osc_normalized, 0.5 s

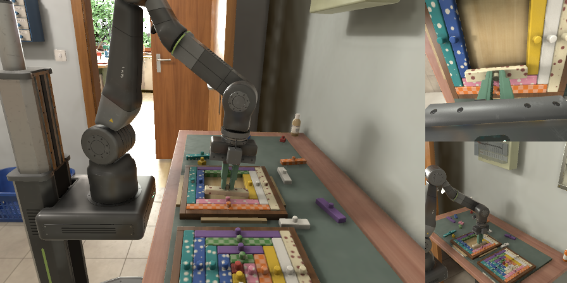R 404 -160 72, -8 0 -100, 100 -1 -8, 10. Base. Camera 326 -776 427, 5 93 -36, 100 -4 4

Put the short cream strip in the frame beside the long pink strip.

[0.018, 0.000, -0.062, 0.006, -0.051, 0.000, 0.85, 0.000, 0.000, 0.000]
